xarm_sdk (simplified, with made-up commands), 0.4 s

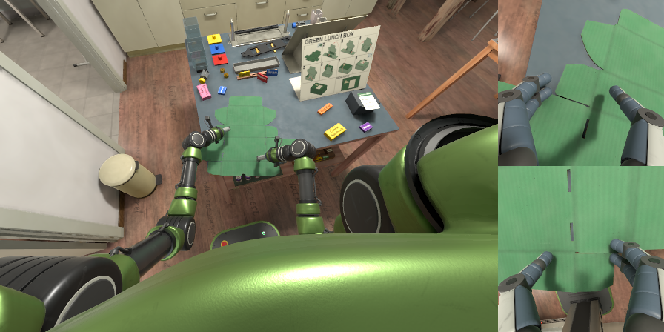R 439 -210 23, 30 6 -95, -21 -97 -13, 86, tips 0 -52 146, 12 51 147, -12 51 146. L 662 0 32, 65 -13 -75, -3 -99 15, 86, tips 0 52 145, 12 -51 147, -12 -51 146. Base. Camera 90 -16 821, 39 -10 -91, -26 -97 0
right.set_servo_cartesian([439.1, -210.3, 23.5, -172.4, -16.3, -14.4])
right.set_gripper_position(579)
right.move_thumb(0.0, -52.0, 145.8)
right.move_index(11.5, 50.7, 146.6)
right.move_middle(-11.5, 51.1, 146.2)
left.set_servo_cartesian([661.7, -0.5, 32.0, 168.3, -40.4, 6.0])
left.set_gripper_position(581)
left.move_thumb(0.0, 52.2, 145.5)
left.move_index(11.5, -51.0, 146.7)
left.move_middle(-11.5, -51.2, 145.9)
base.move(0.0, 0.0, 0.0)

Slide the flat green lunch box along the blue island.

right.set_servo_cartesian([450.9, -154.3, 26.0, -171.8, -16.2, -6.9])
right.set_gripper_position(570)
right.move_thumb(0.0, -52.3, 145.7)
right.move_index(11.5, 50.9, 146.9)
right.move_middle(-11.5, 48.0, 146.4)
left.set_servo_cartesian([640.2, 83.2, 30.6, 168.5, -40.1, 13.9])
left.set_gripper_position(583)
left.move_thumb(0.0, 51.8, 144.7)
left.move_index(11.5, -50.6, 146.7)
left.move_middle(-11.5, -51.8, 147.0)
base.move(0.0, 0.1, 0.0)
